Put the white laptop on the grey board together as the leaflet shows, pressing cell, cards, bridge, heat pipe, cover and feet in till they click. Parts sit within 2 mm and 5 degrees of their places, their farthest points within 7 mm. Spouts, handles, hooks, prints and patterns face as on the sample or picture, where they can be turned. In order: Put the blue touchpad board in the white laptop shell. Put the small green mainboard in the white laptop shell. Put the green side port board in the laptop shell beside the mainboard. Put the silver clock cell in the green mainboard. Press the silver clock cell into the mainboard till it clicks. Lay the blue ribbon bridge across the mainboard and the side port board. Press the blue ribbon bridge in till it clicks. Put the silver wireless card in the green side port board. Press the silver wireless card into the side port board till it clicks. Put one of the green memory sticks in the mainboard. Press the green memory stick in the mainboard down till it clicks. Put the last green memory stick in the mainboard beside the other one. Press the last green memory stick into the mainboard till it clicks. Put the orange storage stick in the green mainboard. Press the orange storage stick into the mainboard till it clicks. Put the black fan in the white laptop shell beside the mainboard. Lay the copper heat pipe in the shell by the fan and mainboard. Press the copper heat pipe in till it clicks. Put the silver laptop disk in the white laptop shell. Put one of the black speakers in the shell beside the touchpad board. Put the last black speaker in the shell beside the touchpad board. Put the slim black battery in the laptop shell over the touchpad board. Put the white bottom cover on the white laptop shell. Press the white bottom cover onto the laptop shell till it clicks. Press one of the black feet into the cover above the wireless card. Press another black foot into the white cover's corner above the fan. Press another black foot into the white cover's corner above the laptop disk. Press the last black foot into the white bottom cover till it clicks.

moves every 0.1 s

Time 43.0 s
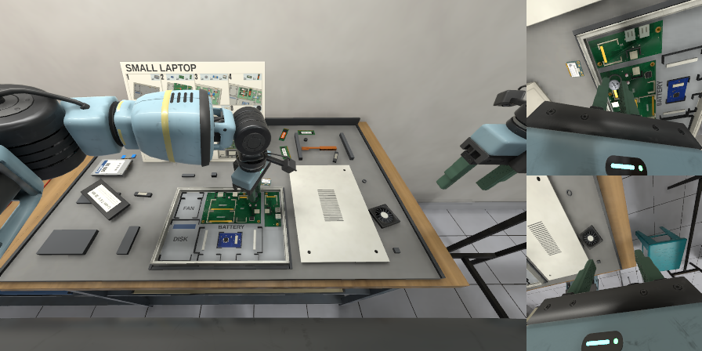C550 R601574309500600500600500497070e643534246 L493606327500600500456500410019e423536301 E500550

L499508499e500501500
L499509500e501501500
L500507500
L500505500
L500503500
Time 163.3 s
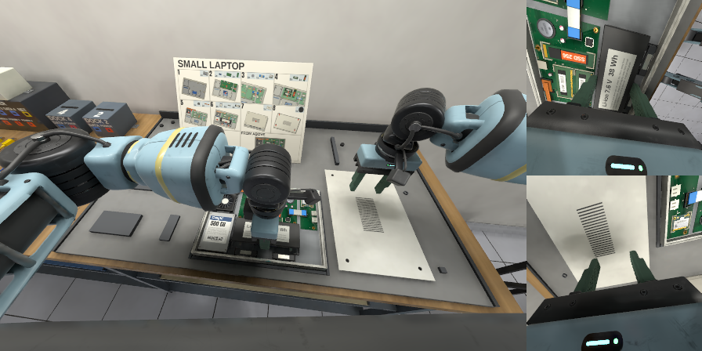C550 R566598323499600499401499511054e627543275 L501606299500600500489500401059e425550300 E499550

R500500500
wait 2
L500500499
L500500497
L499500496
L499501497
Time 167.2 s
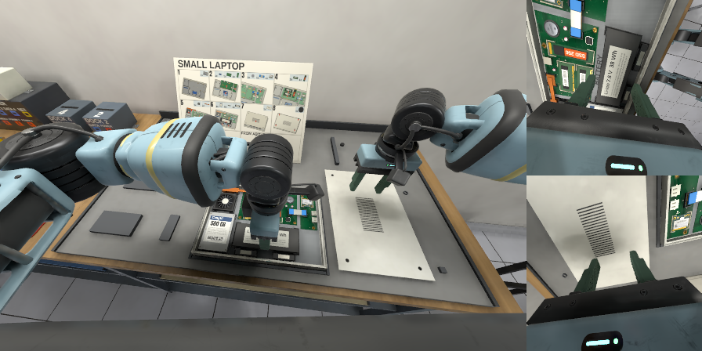C550 R566598323499600499401499511054e627543275 L502600298500600500490500401064e425548300 E499550

hold
hold
hold
R500500494
R500500485
R501500470
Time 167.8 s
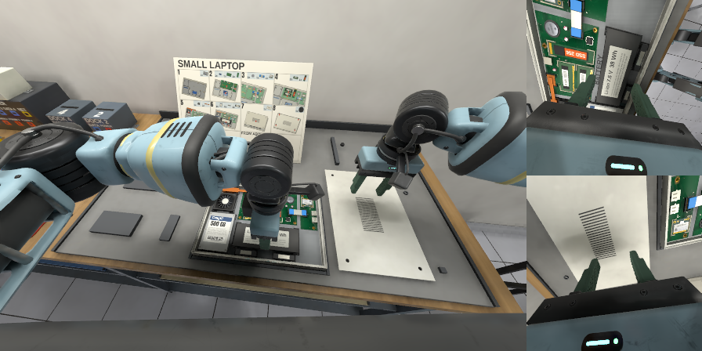C550 R566598321499600499401499511054e628543274 L502600298500600500490500401064e425548300 E499550

R501500459
R501500463
R500500474
R500500487
hold
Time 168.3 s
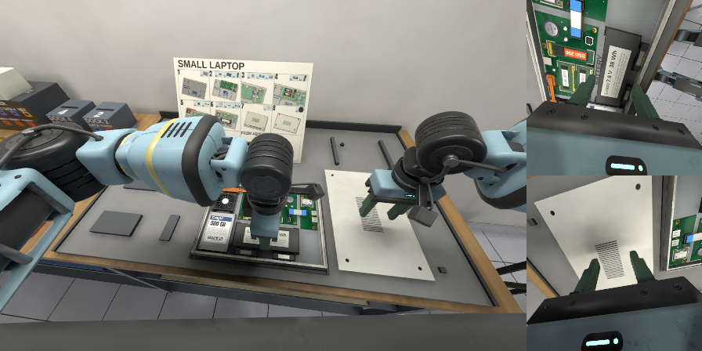C550 R567598305499600500401499511054e634544266 L502600298500600500490500401064e425548300 E499550

hold
hold
B500500495
B500500485
B500501473
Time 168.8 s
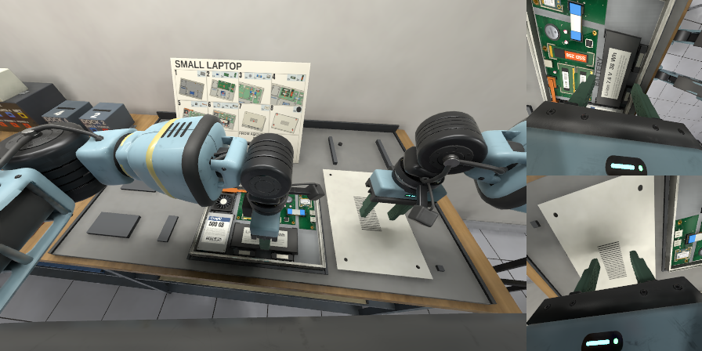C550 R567598304499600499401499511054e635544265 L502600298500600500490500401064e426548301 E499550

B500501462
B500501452
B500501444
B500502437
B500502431
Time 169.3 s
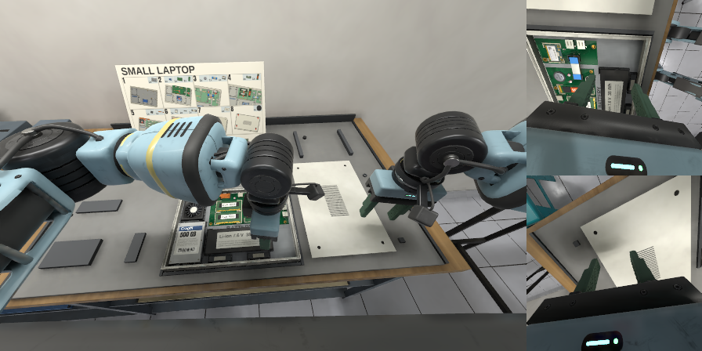C550 R567598305499600499401499511054e634544266 L502600298500600500490500401064e425548300 E499550

B500502426
B500502423
B500502421
B500501422
B500501423
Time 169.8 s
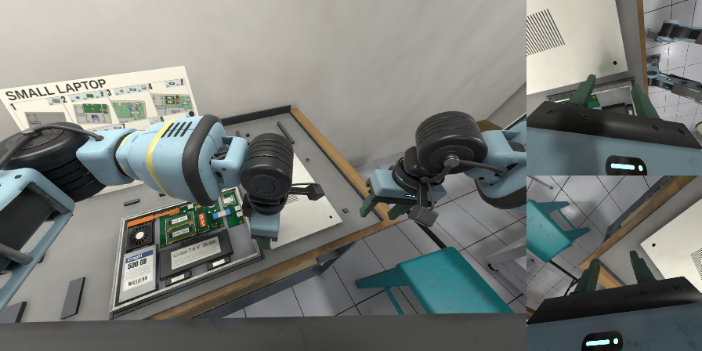C550 R567598305499600499401499511054e634544266 L502600298500600500490500401064e425548300 E499550

B500502426
B500502431
B500502437
B500501445
B500501454
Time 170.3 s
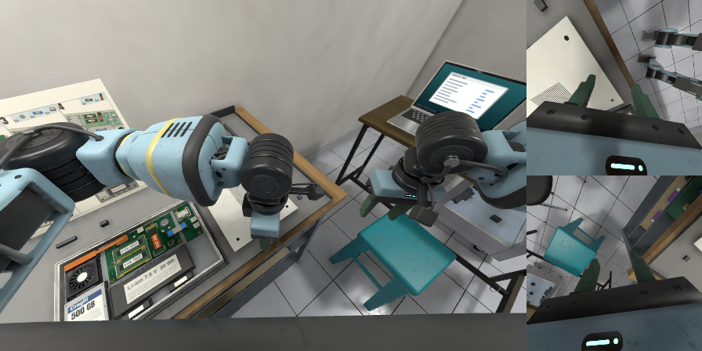C550 R567598305499600499401499511054e634544266 L502600298499600500490500401064e425548300 E499550

B500501464
B500501474
B500500485
hold
hold
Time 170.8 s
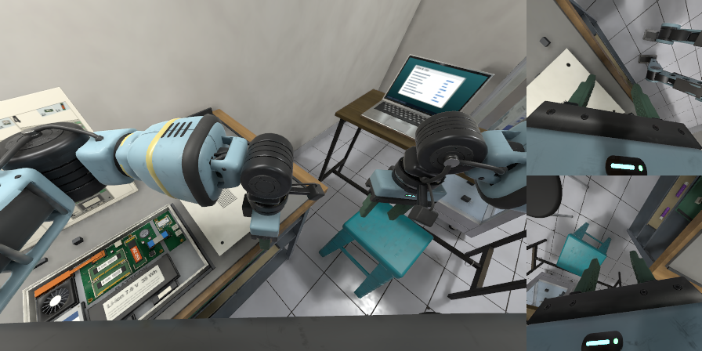C550 R567598305499600499401499511054e634544266 L502600298500600500490500401064e425548300 E499550

hold
hold
hold
R499500500500497500510 L498500502500501500500
R496500500500493500500 L495500506500502500500
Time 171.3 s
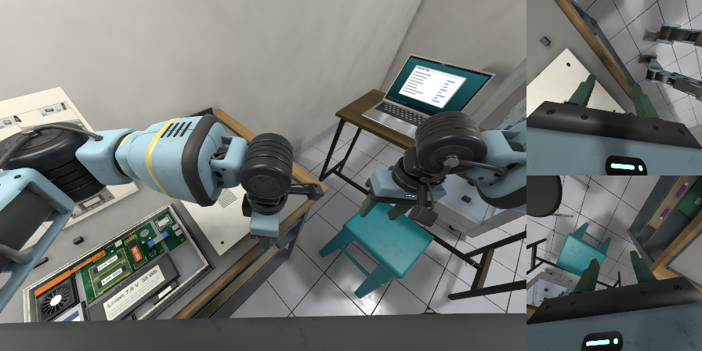C550 R567598305499600499401499511055e634544266 L501600298500600500490500401064e425548300 E499550

R490500500500483500500 L488500517500504500500
R483501500500471500500 L479499528500508500500
R478501501500461500500 L471499538500511500500
R474501501500454500500e485501520 L465499545500513500500
R473500501500451500500e483499521 L463499548501514500500
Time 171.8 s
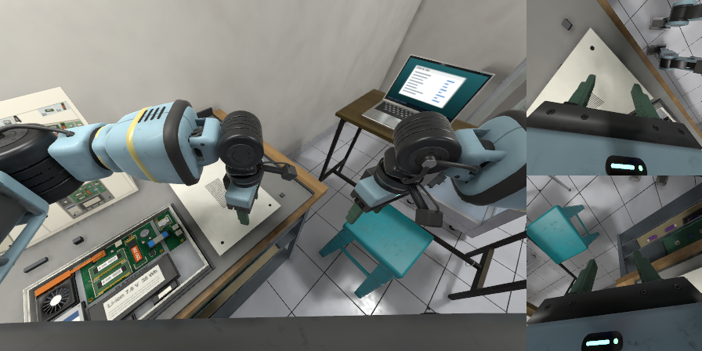C550 R557598305499600499412499453064e628545274 L489600314500600499474499404064e414547298 E499550

R472500500500450501500e481499521 L462499549501515500500
R472501500500450501500e481500520 L462499549500515500500
R473501500500451500500 L462498549500514500500
R473501501500451500500 L462498549501514500500
R472501501500451501500 L462499549501515501500
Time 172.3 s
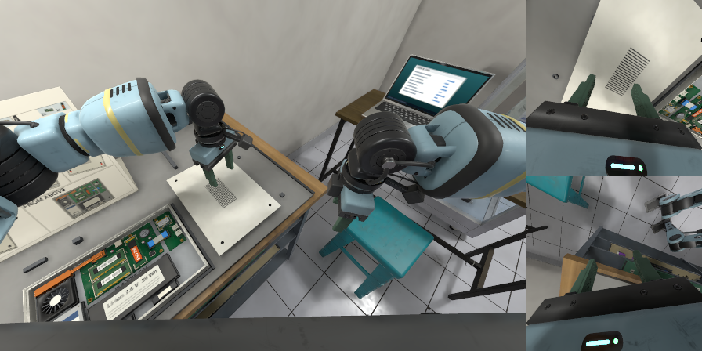C550 R544598304500600499476499403064e617545285 L470599337500600499451499413064e406545295 E499550

R472501500500450501500e477499517 L462499549501515501500e503494502
R472501500500450500500e477497517 L463499549501515500500e509494504
R473500501501450500500 L466500544501513500500
R473500500500450501500 L471503538501511501500
R473501500500450500500 L481507526501508501500
